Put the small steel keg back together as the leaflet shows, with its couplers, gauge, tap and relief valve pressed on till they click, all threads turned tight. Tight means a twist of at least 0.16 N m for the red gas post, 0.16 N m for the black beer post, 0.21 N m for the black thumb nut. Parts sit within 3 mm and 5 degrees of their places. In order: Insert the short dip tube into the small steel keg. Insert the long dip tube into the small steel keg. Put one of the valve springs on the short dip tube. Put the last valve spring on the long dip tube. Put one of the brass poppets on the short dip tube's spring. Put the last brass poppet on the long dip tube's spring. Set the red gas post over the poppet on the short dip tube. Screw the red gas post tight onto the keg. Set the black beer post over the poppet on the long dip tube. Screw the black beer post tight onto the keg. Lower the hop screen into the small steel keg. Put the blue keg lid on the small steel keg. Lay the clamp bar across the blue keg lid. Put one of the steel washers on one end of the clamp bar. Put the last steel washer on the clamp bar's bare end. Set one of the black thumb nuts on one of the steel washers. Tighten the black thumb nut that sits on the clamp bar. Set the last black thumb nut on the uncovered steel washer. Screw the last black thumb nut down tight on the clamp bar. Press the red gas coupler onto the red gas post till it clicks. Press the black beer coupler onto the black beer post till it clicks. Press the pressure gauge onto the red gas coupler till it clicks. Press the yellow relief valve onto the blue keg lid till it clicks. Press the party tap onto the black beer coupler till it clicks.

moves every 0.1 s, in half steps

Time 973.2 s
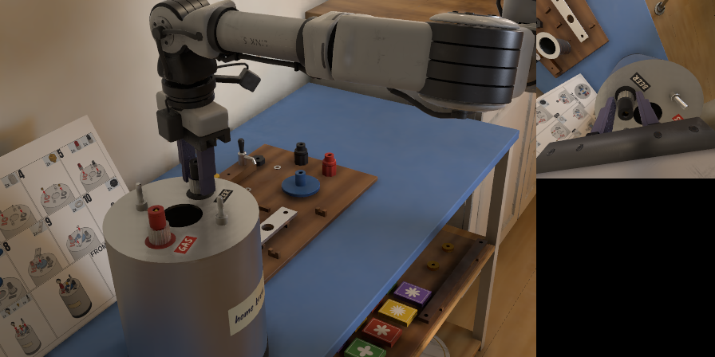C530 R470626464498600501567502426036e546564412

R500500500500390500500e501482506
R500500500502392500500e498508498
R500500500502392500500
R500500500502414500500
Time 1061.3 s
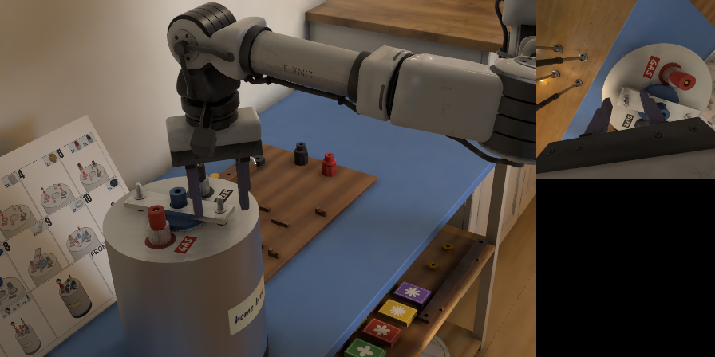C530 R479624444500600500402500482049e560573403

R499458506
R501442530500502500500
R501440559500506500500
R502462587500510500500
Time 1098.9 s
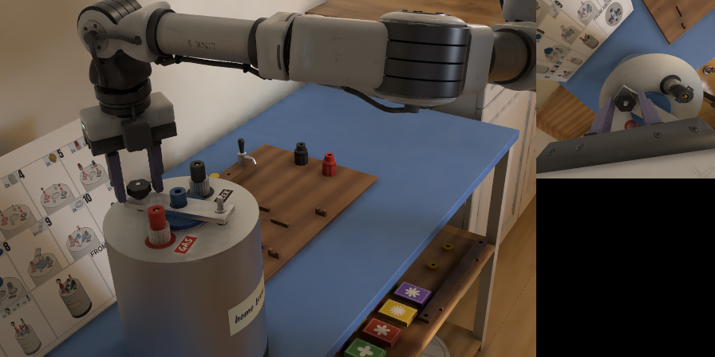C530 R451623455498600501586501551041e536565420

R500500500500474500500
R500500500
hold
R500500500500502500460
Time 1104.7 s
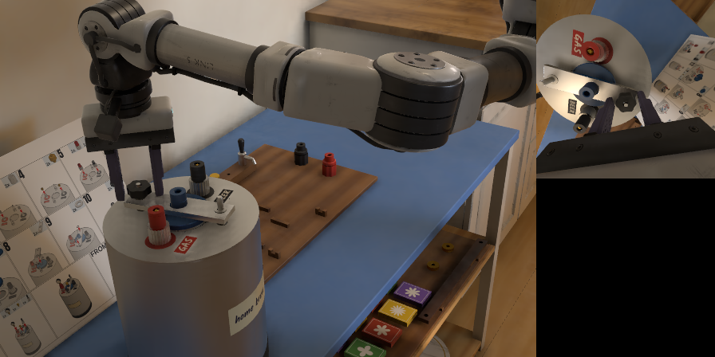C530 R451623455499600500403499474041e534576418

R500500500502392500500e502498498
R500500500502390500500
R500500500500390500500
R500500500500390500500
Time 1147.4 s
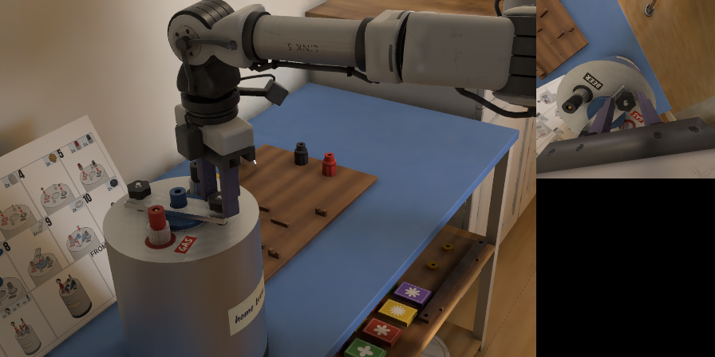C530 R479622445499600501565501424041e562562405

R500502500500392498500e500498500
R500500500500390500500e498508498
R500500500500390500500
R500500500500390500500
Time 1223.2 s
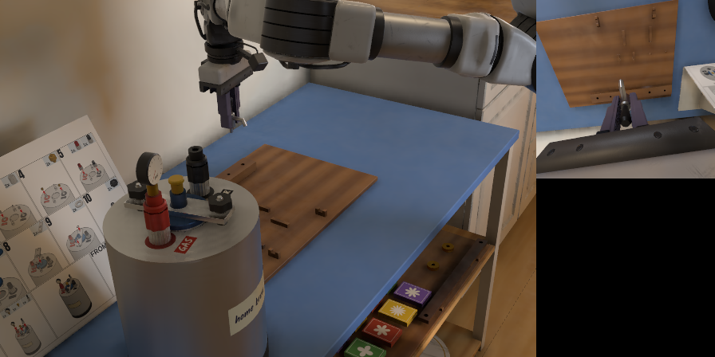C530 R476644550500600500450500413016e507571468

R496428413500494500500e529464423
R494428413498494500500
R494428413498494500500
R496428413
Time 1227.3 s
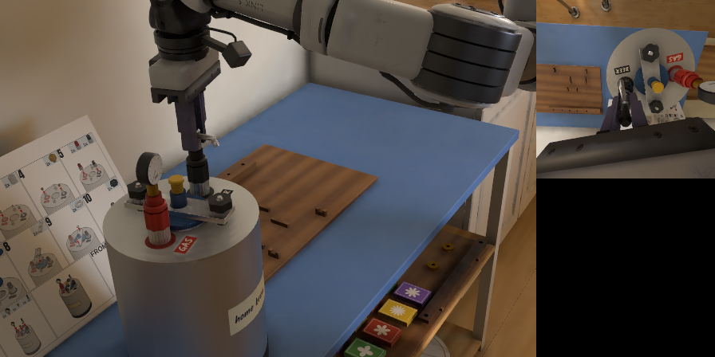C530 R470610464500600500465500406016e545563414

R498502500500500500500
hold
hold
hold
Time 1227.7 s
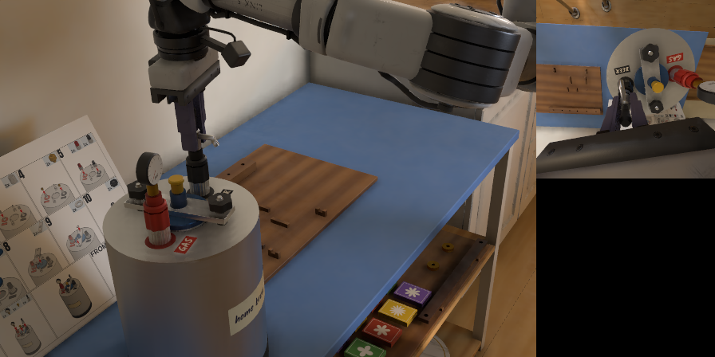C530 R470610464500600500465500406016e545563414

hold
hold
hold
R500500500
R500498500
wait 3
R500498502500500500516
hold
hold
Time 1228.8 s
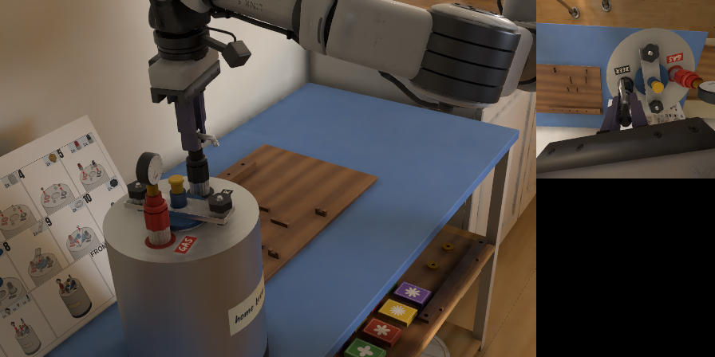C530 R470610464500600500465500406017e545563414

R500498500
hold
hold
R500490500
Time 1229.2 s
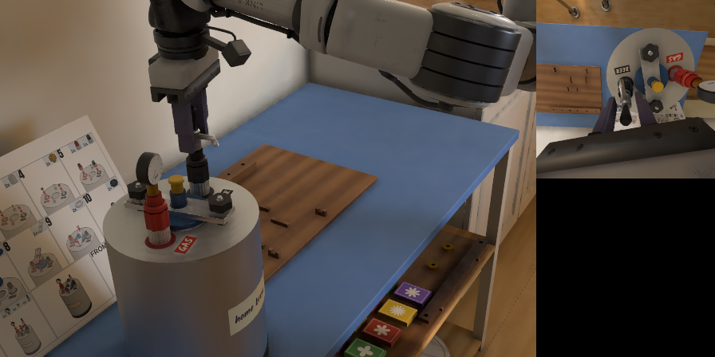C530 R470609464500600500465500406032e545563414

R500470500
R500444500
R502420500
R514408504
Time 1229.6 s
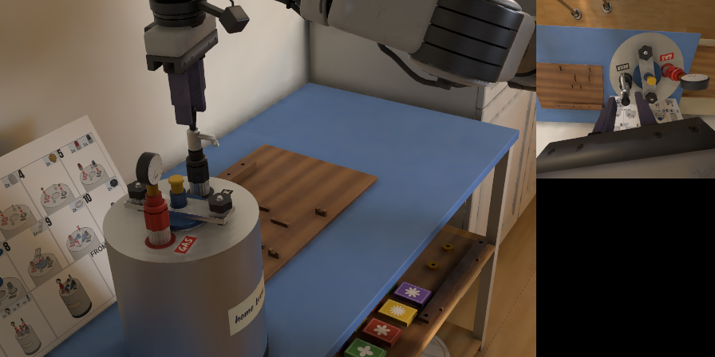C530 R471596464500600500465500406032e546558415

R537410508e518468504
R567426512e526490487
R589446514e539498476
R597464517e547498473
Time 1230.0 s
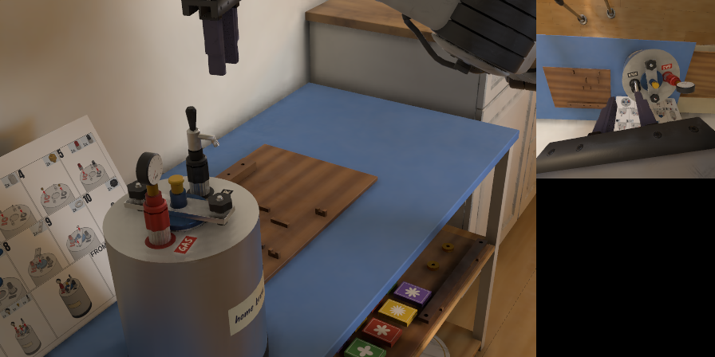C530 R485582466499600500465500406032e551554414

R597472517e543502477
R585478516
R569482512
R551488510
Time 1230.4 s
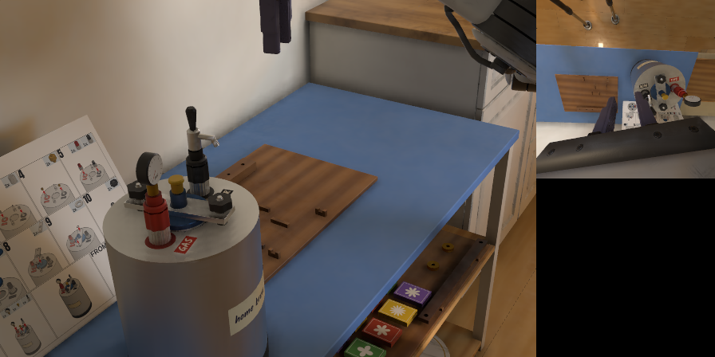C530 R501578469499600500465500406032e560554409

R534492506
R518496502
R506498501500500498500
hold
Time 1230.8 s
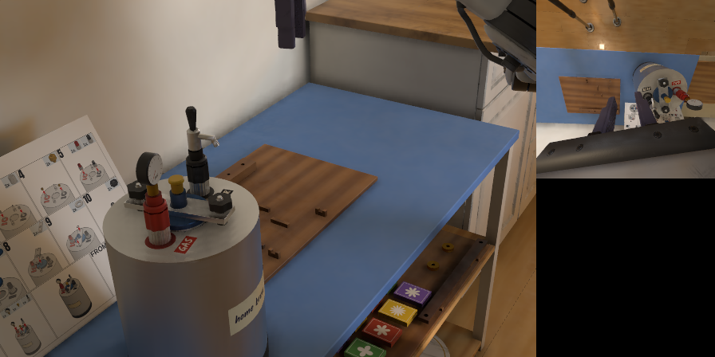C530 R505577470500600500465500406032e563553408

hold
hold
hold
hold
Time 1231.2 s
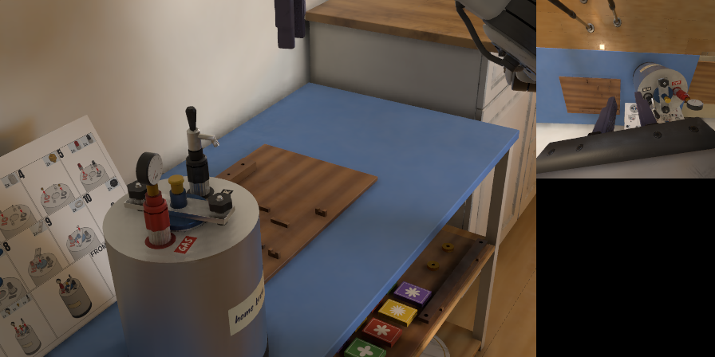C530 R505577470500600500465500406032e562553409

hold
hold
hold
hold
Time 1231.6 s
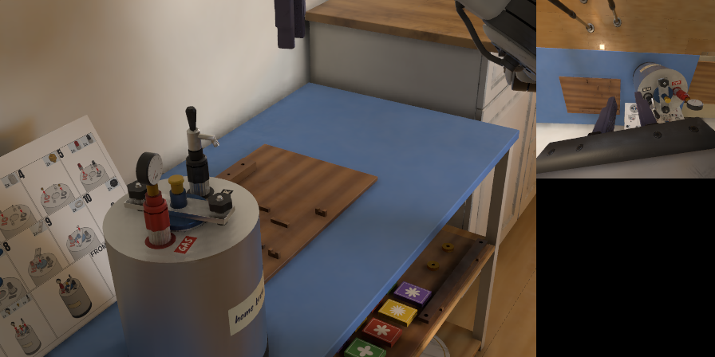C530 R505577470500600500465500406032e562553409

done
